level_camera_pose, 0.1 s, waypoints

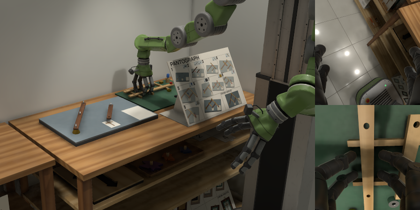R -55 779 2097, 0 100 0, -67 0 74, 34, tips 18 -25 147, 18 25 147, -18 24 146, -18 -25 146. L 223 571 1097, -67 73 12, -16 -31 94, 126, tips 18 74 147, 18 -74 147, -18 -74 147, -18 74 147. Base. Camera 809, 1 38 93, 100 -2 0
R486695774500600500433500574034t500500500i500500500m500500500r500500500 L556643524433573512484469594126t500500500i500500500m500500500r500500500 B500500500

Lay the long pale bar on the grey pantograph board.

R486695774500600500433500574027t500504500i500495500m500497501r500503501 B499500500
